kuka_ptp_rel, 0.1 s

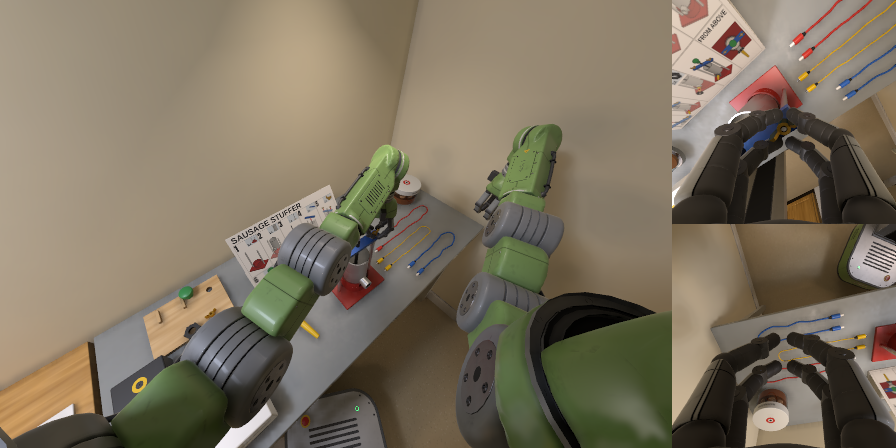R joints 42 57 29 19 132 132 -19, 541 -613 279, 0 0 -100, -32 95 0, 6, tips 18 -11 146, 18 11 147, -18 11 146, -18 -11 146. L joints -42 64 20 15 138 121 -99, 547 -230 255, 0 0 -100, -17 -98 0, 3, tips 20 10 147, 18 -9 146, -18 -8 146, -18 10 146. Torso joints 833. Base. Camera 112 -20 818, 65 -12 -75, -18 -98 0

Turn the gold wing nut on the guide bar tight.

R: PTP_REL {A1 0.01, A2 -0.09, A3 0.13, A4 0.01, A5 -0.04, A6 0.06, A7 -0.05}
L: PTP_REL {A1 0.08, A2 0.60, A3 -0.87, A4 0.36, A5 -0.16, A6 0.57, A7 3.03}
L: GRIP(4.1)
L: SET_middle({middle_x 0.0, middle_y -1.8, middle_z 0.5})
